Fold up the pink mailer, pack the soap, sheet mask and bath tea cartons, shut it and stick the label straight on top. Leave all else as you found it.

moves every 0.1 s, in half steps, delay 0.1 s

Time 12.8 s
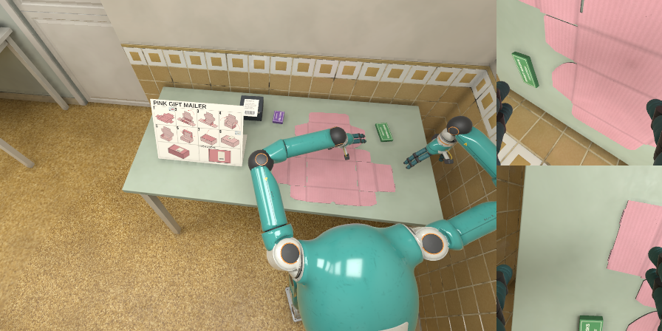C559 R677754402499600501401499487126t500425646i512574647m488574647e712717339 L601758431542581540411545504126t500575645i512426647m488426647e504715385

L478516497491506535500e534504505
L478512493489506529500e534502505
L482512489488508527500e528502503
L483508489489508523500e527504504
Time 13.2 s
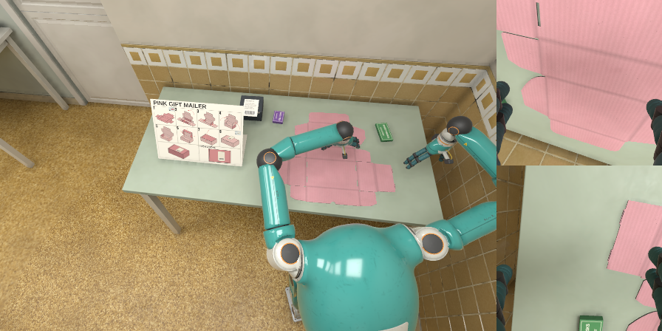C559 R677754402499600501401499487126t500425646i512574647m488574647e712717339 L596762430523592532403522507126t500575645i512426647m488426647e512715386

L485506488490508520500
L488504489491506516500
L492502490492504513500
L495502491493504511500
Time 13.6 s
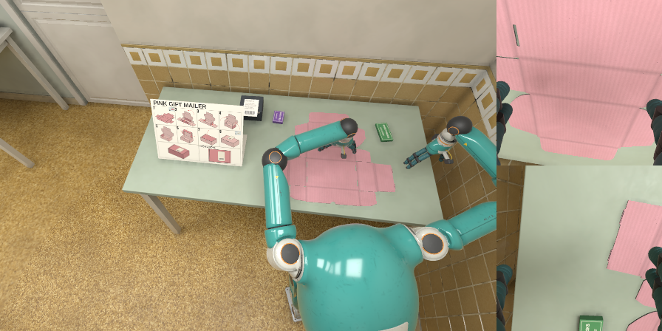C559 R677754402499600501401499487126t500425646i512574647m488574647e712717339 L592763427511597523401508511126t500575645i512426647m488426647e516715386

L494502496494504508500
L497500497
hold
L500500500
hold
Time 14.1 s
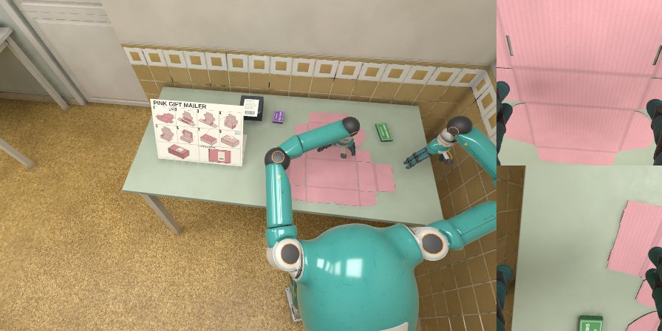C559 R677754402499600501401499487126t500425646i512574647m488574647e712717339 L591764426506598520401504513126t500575645i512426647m488426647e519715386

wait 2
R497500499501498502500
R492502501500496506500
R485504501501494508500
R479504501502492512500
